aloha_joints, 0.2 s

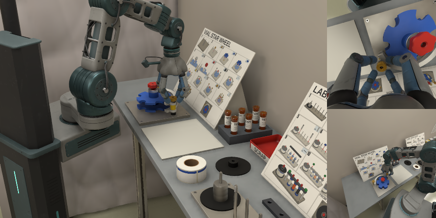R joints 109 -106 12 112 0 56 -6, 352 -174 85, 0 0 -100, 100 5 0, 39, tips 0 -29 158, 29 0 157, 0 29 158, -29 0 158. Torso joints 576. Base. Camera -757 -1177 687, 66 63 -40, 68 -73 -4
[1.905, -1.857, 0.207, 1.958, 0.002, 0.976, -0.104, 0.24, 0.000, -0.029, 0.158, 0.029, 0.000, 0.157, 0.000, 0.029, 0.158, -0.029, 0.000, 0.158, 0.576, 0.000, 0.000, 0.000]

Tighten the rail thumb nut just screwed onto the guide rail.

[1.859, -1.815, 0.181, 1.992, -0.002, 0.967, -0.620, 0.24, 0.000, -0.029, 0.157, 0.028, 0.000, 0.157, 0.000, 0.029, 0.158, -0.029, 0.000, 0.158, 0.576, 0.000, 0.000, 0.000]
